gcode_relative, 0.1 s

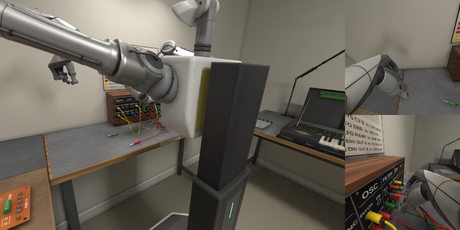R 612 -112 135, 57 -19 -80, -1 -97 23, 0, tips 18 39 122, 19 62 124, 7 49 66, -11 47 59. L 498 375 336, 12 -23 -97, -89 -47 0, 5, tips 17 -35 122, 18 -66 124, 7 -47 80, -11 -43 71. Base. Camera -347 495 451, 70 -64 -32, -65 -75 6

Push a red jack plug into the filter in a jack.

T1 G91 G1 X2.4 Y-0.2 Z-0.6 A0.0 B0.0 C0.0 S0.4
T2 G91 G1 X0.0 Y0.0 Z0.0 A0.0 B0.0 C0.0 S4.7
